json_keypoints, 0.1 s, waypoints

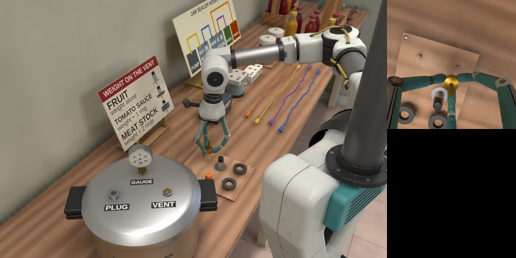R 517 -184 56, 4 2 -100, 12 -99 -1, 21, tips 0 -17 198, 14 8 198, -14 9 198. Camera -148 408 822, 62 -49 -61, -62 -78 0
{"arm": {"points": [512.6, -186.2, 175.9, 514.5, -163.9, 56.3, 519.4, -204.3, 55.8], "thumb": [0.0, -17.0, 197.7], "index": [14.4, 8.1, 197.8], "middle": [-14.4, 8.5, 198.2]}}

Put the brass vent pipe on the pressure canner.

{"arm": {"points": [470.0, -158.5, 247.6, 483.6, -128.4, 131.5, 497.3, -150.6, 130.3], "thumb": [0.0, -8.1, 194.9], "index": [1.3, 1.2, 192.8], "middle": [0.3, -0.3, 192.5]}}
